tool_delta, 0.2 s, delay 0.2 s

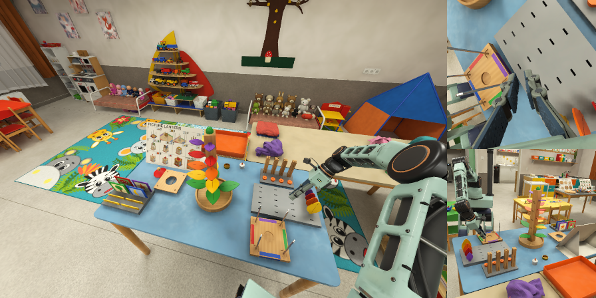R 349 652 420, -51 85 -8, 49 37 79, 14. Base. Camera 794, 0 64 77, 100 0 0

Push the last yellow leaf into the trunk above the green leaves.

R446511456482482475500 B500500500
